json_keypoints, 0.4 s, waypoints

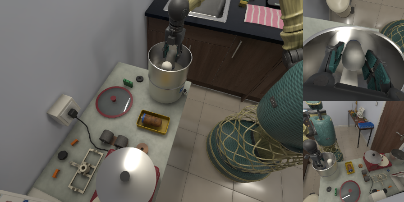R 731 -179 253, 0 0 -100, -92 40 0, 56. Camera 784 465 805, 4 -53 -85, -100 -9 0
{"arm": {"points": [731.2, -179.5, 372.8, 766.4, -194.5, 252.8, 696.5, -164.3, 252.7]}}

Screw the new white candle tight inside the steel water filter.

{"arm": {"points": [731.5, -179.6, 365.8, 773.7, -173.3, 245.9, 689.7, -185.5, 245.7]}}
